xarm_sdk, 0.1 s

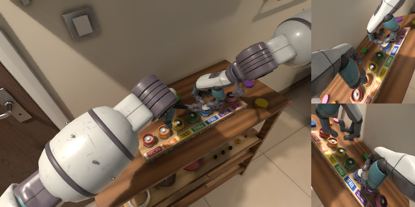R 611 -55 73, 0 0 -100, 91 42 0, 0, tips 24 44 134, 27 69 136, 9 55 83. L 607 111 101, 0 0 -100, -86 51 0, 7, tips 24 -39 133, 27 -78 135, 9 -54 93. Camera 245 283 609, 65 -23 -73, -45 -89 -11
right.set_servo_cartesian([610.5, -55.2, 73.0, 179.9, 0.0, 115.1])
right.set_gripper_position(0)
right.move_thumb(24.0, 44.3, 133.7)
right.move_index(27.1, 69.3, 136.0)
right.move_middle(8.8, 54.9, 82.6)
left.set_servo_cartesian([606.9, 110.6, 100.6, 180.0, 0.2, -120.4])
left.set_gripper_position(49)
left.move_thumb(24.2, -38.8, 133.5)
left.move_index(26.5, -77.9, 135.1)
left.move_middle(8.8, -54.2, 92.6)

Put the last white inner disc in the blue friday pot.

right.set_servo_cartesian([610.4, -55.0, 67.5, 179.9, 0.0, 115.1])
right.move_thumb(24.4, 47.3, 132.5)
right.move_index(27.5, 66.3, 134.7)
right.move_middle(8.8, 54.9, 82.8)
left.set_servo_cartesian([606.9, 110.7, 100.5, 180.0, 0.2, -120.4])
left.set_gripper_position(50)
left.move_thumb(24.3, -38.6, 133.5)
left.move_index(26.6, -78.0, 135.1)
left.move_middle(8.8, -54.2, 91.9)
